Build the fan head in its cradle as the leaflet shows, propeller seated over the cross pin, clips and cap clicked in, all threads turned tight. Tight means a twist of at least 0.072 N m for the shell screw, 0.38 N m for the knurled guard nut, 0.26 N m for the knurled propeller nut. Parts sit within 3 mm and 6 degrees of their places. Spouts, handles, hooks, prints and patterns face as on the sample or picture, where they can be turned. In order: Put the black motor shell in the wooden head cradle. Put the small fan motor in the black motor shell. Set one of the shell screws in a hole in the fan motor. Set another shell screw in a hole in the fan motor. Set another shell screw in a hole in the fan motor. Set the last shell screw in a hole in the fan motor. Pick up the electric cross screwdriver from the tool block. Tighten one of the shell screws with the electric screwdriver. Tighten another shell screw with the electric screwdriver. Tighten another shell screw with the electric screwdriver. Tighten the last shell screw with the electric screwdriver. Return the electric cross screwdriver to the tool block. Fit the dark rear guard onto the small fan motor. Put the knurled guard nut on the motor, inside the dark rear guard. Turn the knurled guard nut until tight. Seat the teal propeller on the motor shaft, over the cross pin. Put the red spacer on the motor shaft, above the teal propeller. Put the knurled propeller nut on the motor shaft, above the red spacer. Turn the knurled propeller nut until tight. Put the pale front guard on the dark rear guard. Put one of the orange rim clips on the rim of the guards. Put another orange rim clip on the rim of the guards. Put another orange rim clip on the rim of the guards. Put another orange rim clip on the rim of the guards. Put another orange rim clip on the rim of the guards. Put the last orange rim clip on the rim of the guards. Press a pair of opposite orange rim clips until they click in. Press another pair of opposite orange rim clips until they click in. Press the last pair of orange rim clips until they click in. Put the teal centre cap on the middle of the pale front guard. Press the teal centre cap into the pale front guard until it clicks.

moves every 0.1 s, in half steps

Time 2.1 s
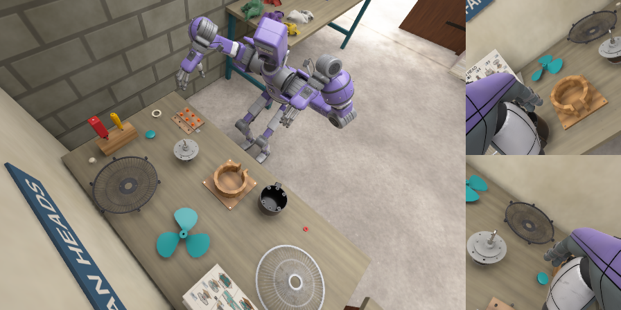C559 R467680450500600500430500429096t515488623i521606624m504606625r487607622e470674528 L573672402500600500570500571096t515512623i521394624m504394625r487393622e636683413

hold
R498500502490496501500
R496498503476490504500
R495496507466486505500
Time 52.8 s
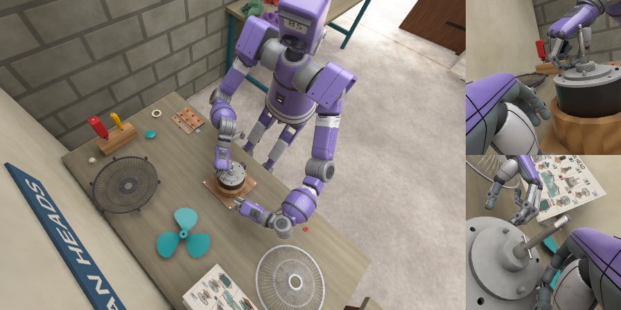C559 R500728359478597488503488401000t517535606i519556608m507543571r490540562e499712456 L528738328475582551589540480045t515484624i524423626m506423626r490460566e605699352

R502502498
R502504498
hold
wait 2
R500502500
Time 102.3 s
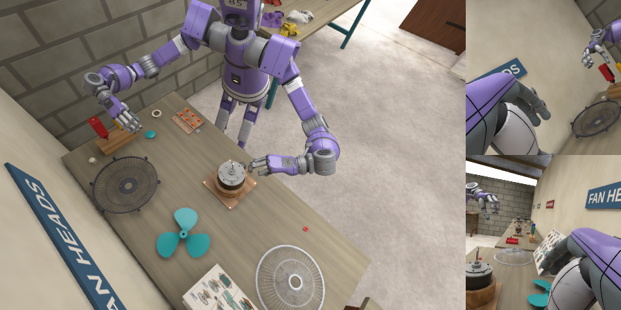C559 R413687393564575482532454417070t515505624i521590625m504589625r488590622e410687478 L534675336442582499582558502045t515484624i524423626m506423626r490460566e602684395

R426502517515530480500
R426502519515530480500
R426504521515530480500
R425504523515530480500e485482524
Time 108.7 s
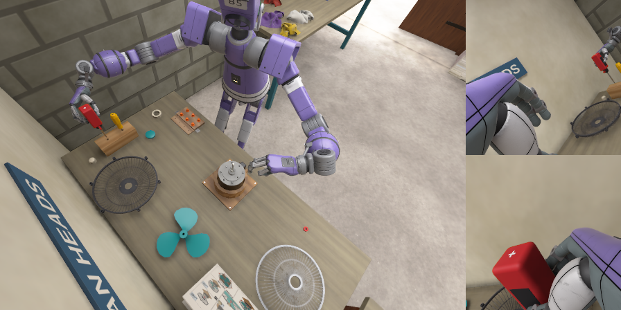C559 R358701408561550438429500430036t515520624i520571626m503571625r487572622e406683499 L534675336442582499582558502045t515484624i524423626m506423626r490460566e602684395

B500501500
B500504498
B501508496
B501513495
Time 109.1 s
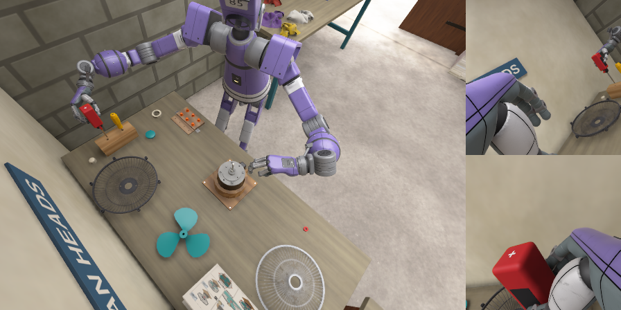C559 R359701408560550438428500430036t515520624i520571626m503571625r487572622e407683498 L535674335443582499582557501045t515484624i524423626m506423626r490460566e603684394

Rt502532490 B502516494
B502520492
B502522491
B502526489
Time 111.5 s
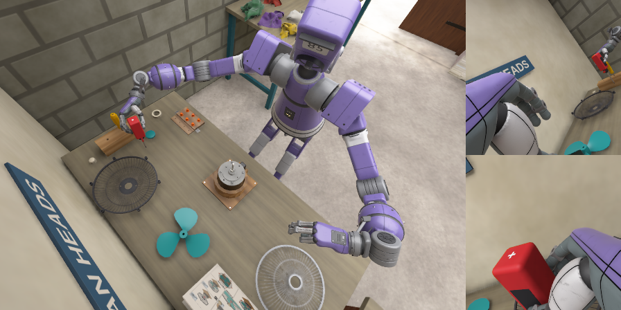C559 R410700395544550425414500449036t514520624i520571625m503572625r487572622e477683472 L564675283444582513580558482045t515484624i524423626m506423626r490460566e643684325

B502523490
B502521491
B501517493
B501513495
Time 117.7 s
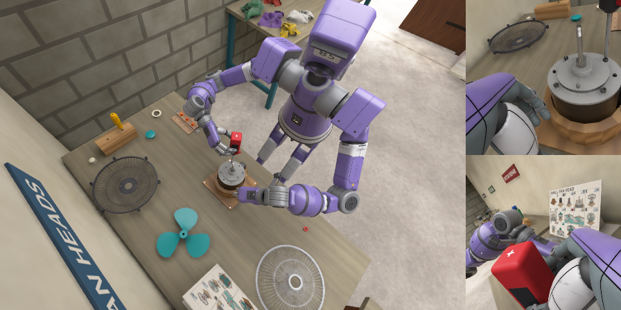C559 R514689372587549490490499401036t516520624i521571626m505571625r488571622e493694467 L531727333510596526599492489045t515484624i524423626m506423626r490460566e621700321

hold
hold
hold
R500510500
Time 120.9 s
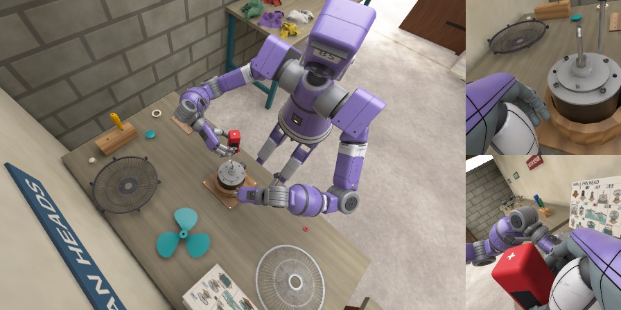C559 R513685370587549508510499401036t514519624i522570625m505571625r488572622e489692454 L531727333510596526599492489045t515484624i524423626m506423626r490460566e621700321

R441494446498530498500t503533490i498482494m500491497
R449508455500526500500
R467520471500518500500
R486516488
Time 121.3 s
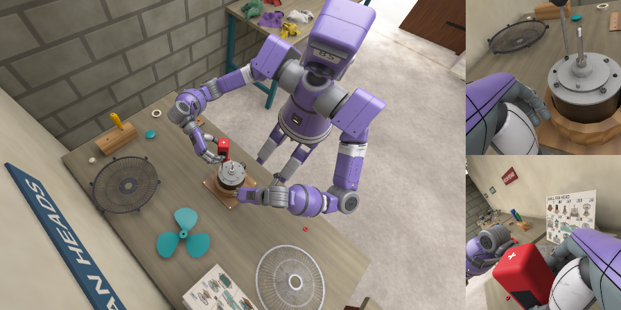C559 R502685359587549492491499400036t514519624i520570625m504571625r487572622e488691451 L531727333510596526599492489045t515484624i524423626m506423626r490460566e621700321

hold
hold
R500500500
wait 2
R498502502
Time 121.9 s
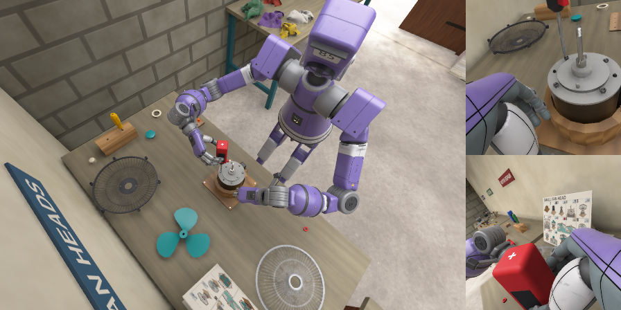C559 R501686359587549491490499400036t514519624i520570625m504571625r487572622e489692451 L531727333510596526599492489045t515484624i524423626m506423626r490460566e621700321

R497506507t504533490i500482495
R497508507
R498506502
hold
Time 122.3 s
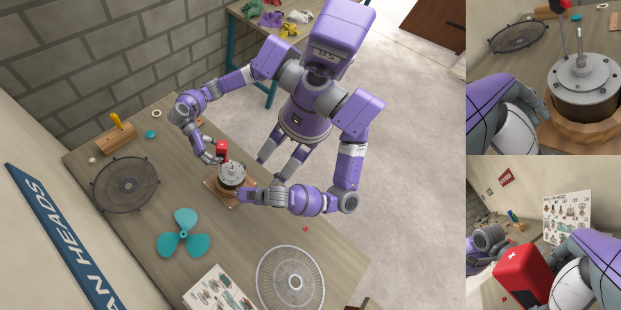C559 R501687360587549491490498400036t514519624i520570625m504571625r487572622e489692452 L531727333510596526599492489045t515484624i524423626m506423626r490460566e621700321

R500502500
hold
hold
R500508500
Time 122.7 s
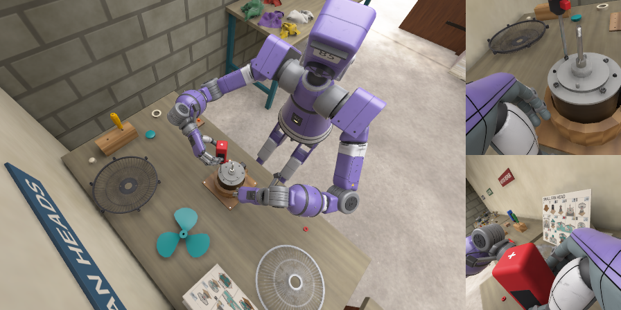C559 R501688360587549491490498400036t514519624i520570625m504571625r487572622e489692452 L531727333510596526599492489045t515484624i524423626m506423626r490460566e621700321

R500516500
R500518500502500500500
hold
hold
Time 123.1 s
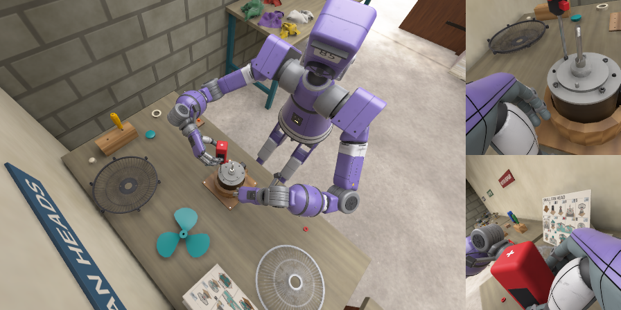C559 R501689360587548490490497401036t517519624i520570625m505571625r488571621e489693451 L532727333510596526599492489045t515484624i524423626m506423626r490460566e621700321

hold
hold
hold
hold
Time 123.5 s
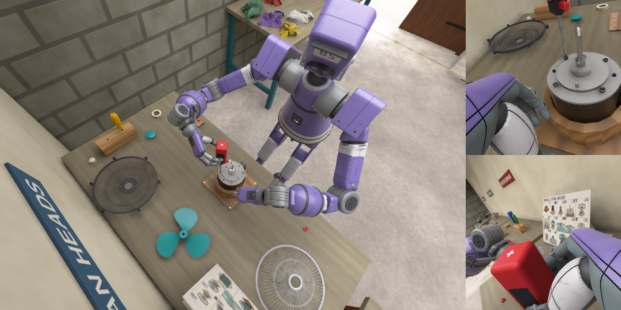C559 R501689360587548490490497401036t517519624i520570625m505571625r488571621e489693451 L532727333510596527599492489045t515484624i524423626m506423626r490460566e621700321

hold
hold
hold
hold
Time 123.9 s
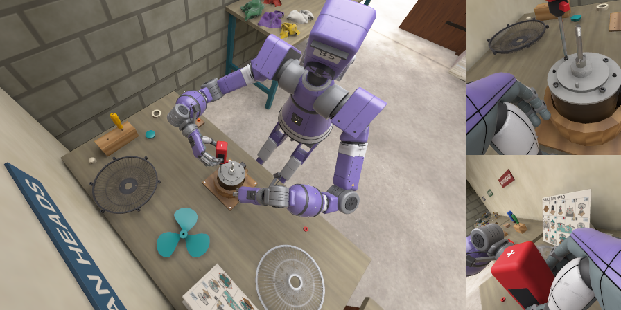C559 R501689360587548490490498401036t516519624i520570625m504571625r488571621e489693451 L531727333510596526599492489045t515484624i524423626m506423626r490460566e621700321

hold
Rt500533490m500491497
R500512502
hold
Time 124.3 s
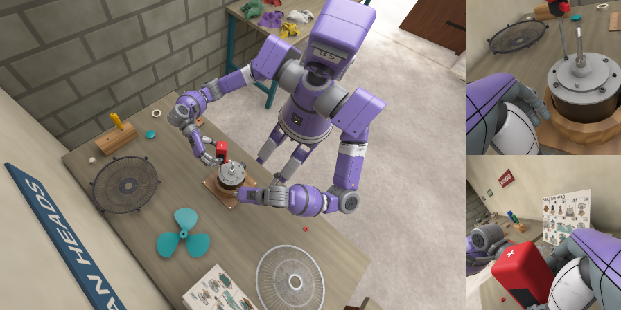C559 R501689360587548490490498401036t516519624i520570625m504571625r488571621e489693452 L531727333510596526599492489045t515484624i524423626m506423626r490460566e621700321

hold
R502512502
hold
hold
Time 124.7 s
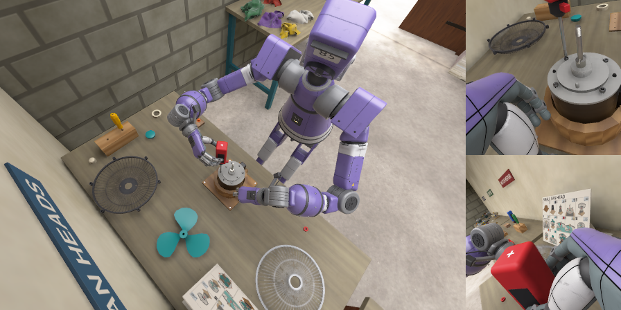C559 R501689360587548490490498401036t516519624i520570625m504571625r488571621e490693452 L531727333510596526599492489045t515484624i524423626m506423626r490460566e621700321

hold
hold
hold
Rt499533490
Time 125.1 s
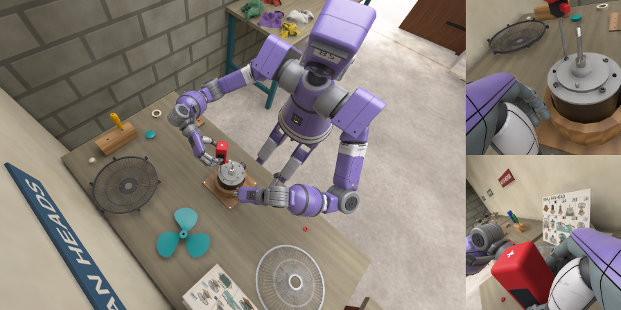C559 R501689360587548490490498401036t516519624i520570625m504571625r488571621e490693452 L531727333510596526599492489045t515484624i524423626m506423626r490460566e621700321

hold
hold
R500512500
hold
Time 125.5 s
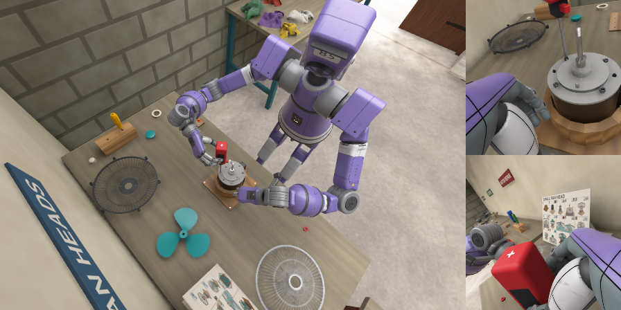C559 R501689360587548490490498401036t515519624i520570625m504571625r488571621e490693452 L531727333510596526599492489045t515484624i524423626m506423626r490460566e621700321

hold
hold
hold
hold
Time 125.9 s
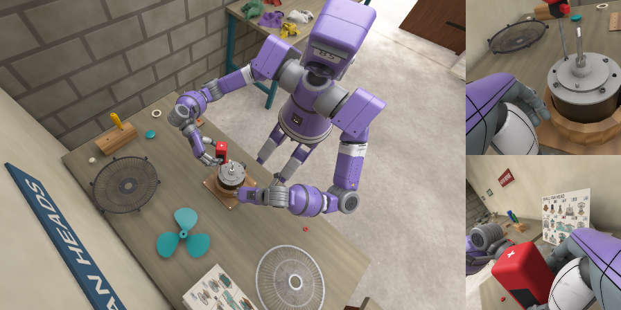C559 R501689360587548490490498401036t515519624i520570625m504571625r488571621e490693452 L531727333510596526599492489045t515484624i524423626m506423626r490460566e621700321

hold
hold
hold
hold
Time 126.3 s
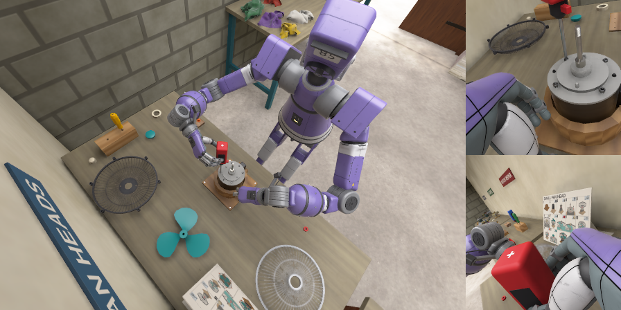C559 R501689360587548491491498400036t514520624i520570625m504572625r488573622e490693451 L532727333510596526599492489045t515484624i524423626m506423626r490460566e621700321

R498512500
hold
Rt502530491i500480494m500488496
hold
hold
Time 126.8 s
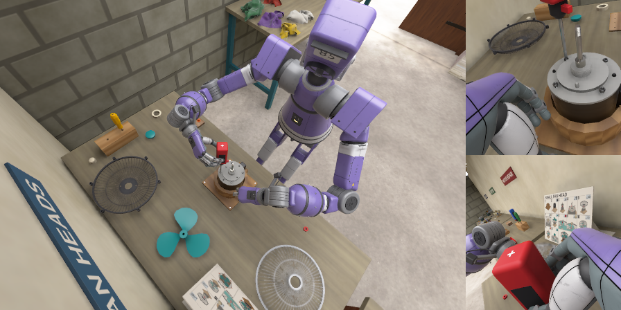C559 R501689360587548492492498400036t514521624i522571626m505573626r488574622e489693451 L532727333510596526599492489045t515484624i524423626m506423626r490460566e621700321

R498512500
hold
hold
R498508498502498502500
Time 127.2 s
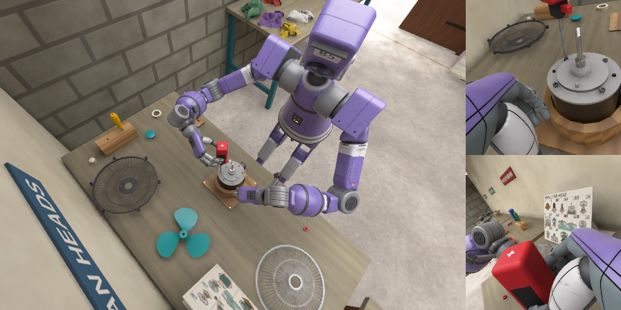C559 R501689360587548492492498400036t514520624i522571626m505572626r488574622e489693451 L531727333510596526599492489045t515484624i524423626m506423626r490460566e621700321

R498504498502488502500t503530492
R497504494500478502500
R499500494500472500500
R501488496500476500500t502532490
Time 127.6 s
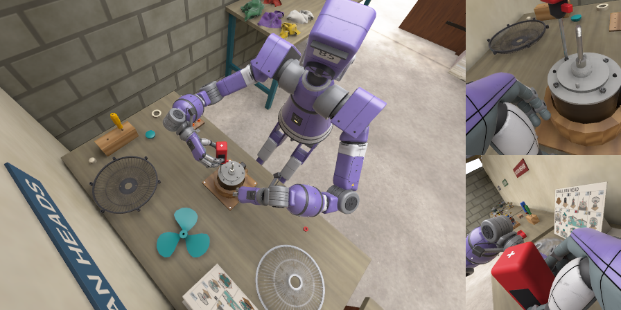C559 R501689359587549504506498400036t515519624i522570625m504571625r488572622e488691444 L531727333510596526599492489045t515484624i524423626m506423626r490460566e621700321

R503474495502486500500
R512466488500500500500
R527470476500510500500
R546482459500522500500
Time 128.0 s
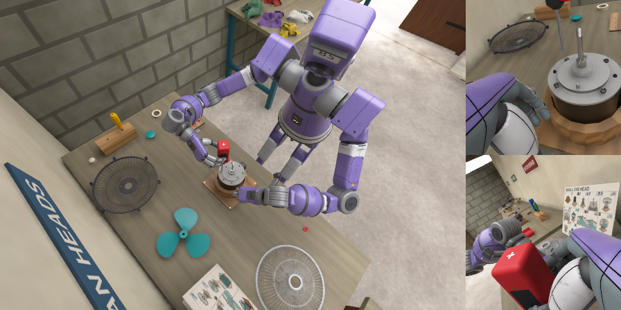C559 R503684357587549507509499400036t514519624i521570625m504571625r488572622e487690440 L531727333510596526599492489045t515484624i524423626m506423626r490460566e621700321

R559492447500530500500e512516512
R550508454500528498500e512520514
R530518473500518498500
R512518488
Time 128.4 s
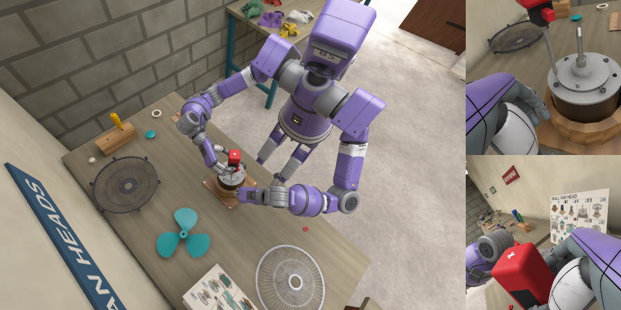C559 R512684348587548493493499400036t514519624i521570625m504571625r488572622e489693442 L531727333510596526599492489045t515484624i524423626m506423626r490460566e621700321

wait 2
R500500500
hold
Rt504533490
R502502500
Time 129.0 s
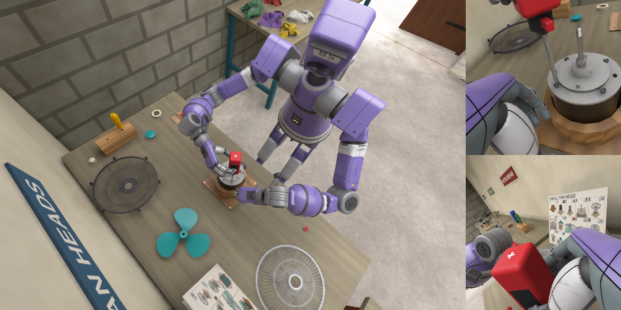C559 R513686347587548491491499400036t515519624i521570625m504571625r488572622e490694442 L531727333510596526599492489045t515484624i524423626m506423626r490460566e621700321

R504508497500502500500
R504510497
hold
R500502500
hold
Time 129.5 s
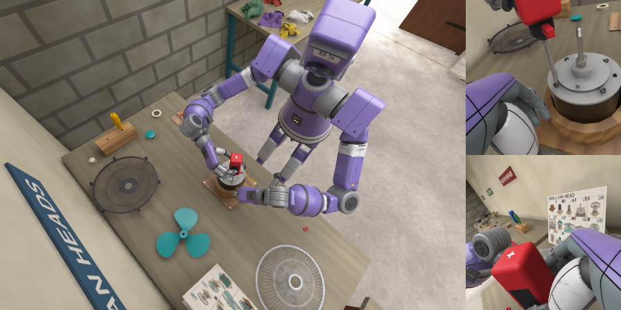C559 R514688347587548491490499401036t515519624i521570625m504571625r488571622e490695442 L531727333510596526599492489045t515484624i524423626m506423626r490460566e621700321

hold
R498498498500498500500
R498496498
R498498498
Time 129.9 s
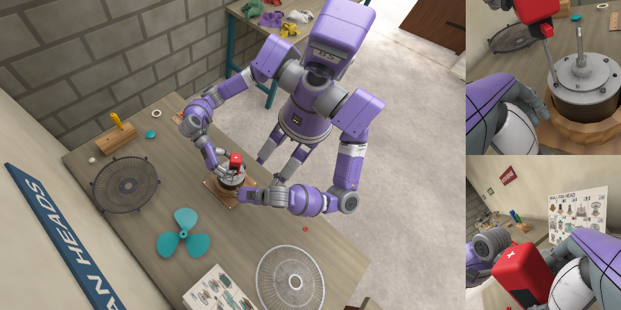C559 R514687346587548491491499400036t515519624i521570625m504571625r488571622e490694441 L531727333510596527599492489045t515484624i524423626m506423626r490460566e621700321

R500502500
hold
hold
hold
R500508500
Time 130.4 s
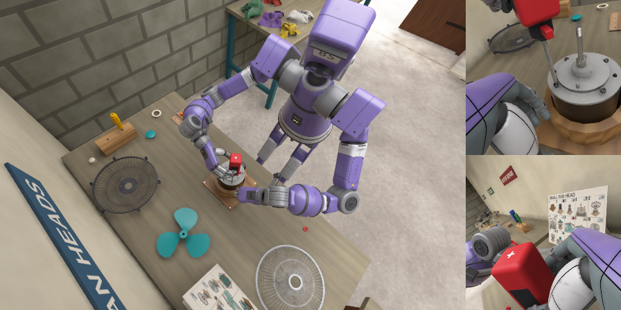C559 R514688346587548491491499400036t515519624i521570625m504571625r488571622e490695441 L531727333510596526599492489045t515484624i524423626m506423626r490460566e621700321

R500516500
R500516500
hold
R500514500
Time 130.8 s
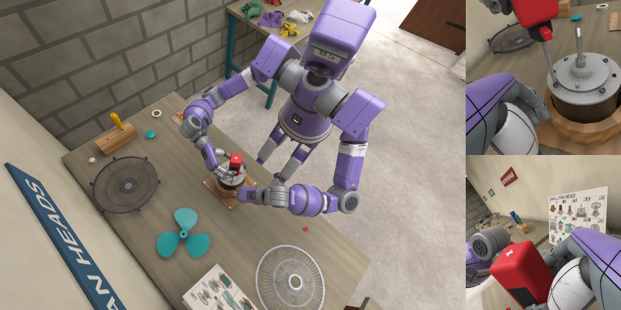C559 R514689346587548491491498400036t517519624i522570625m505570625r488571621e491695441 L531727333510596526599492489045t515484624i524423626m506423626r490460566e621700321

Rt500533490i498481494m500491497r501497500
hold
hold
R500514502
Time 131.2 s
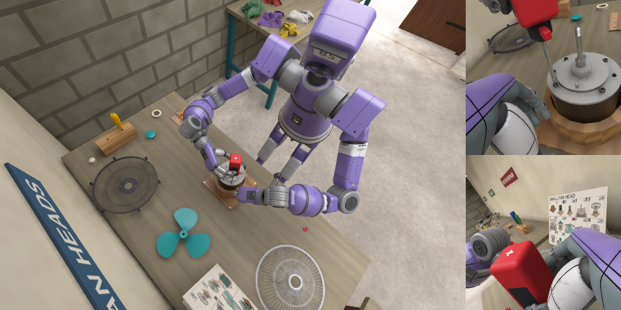C559 R513689346587548491491497400036t517519624i521570625m505570625r489571622e491695441 L531727333510596527599492489045t515484624i524423626m506423626r490460566e621700321

hold
Rt499533490
hold
hold
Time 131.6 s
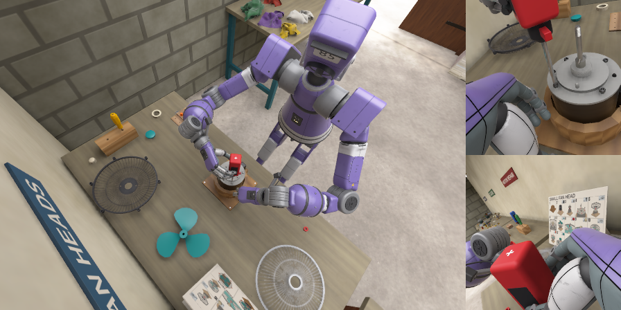C559 R513689346587548491491497400036t517519624i521570625m505570625r489571622e491695442 L531727333510596526599492489045t515484624i524423626m506423626r490460566e621700321

hold
hold
hold
hold
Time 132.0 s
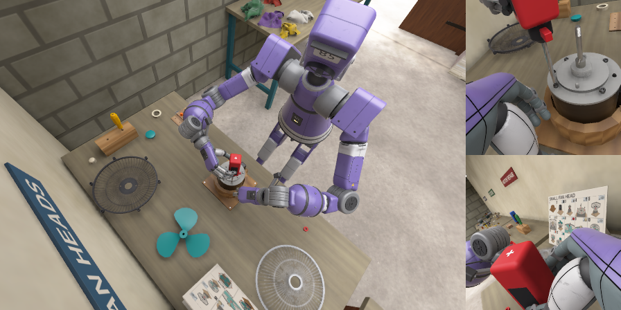C559 R513689346587548491491497400036t517519624i521570625m505570625r489571622e491695442 L531727333510596526599492489045t515484624i524423626m506423626r490460566e621700321

Rt498533490r500496499
hold
hold
R500514500
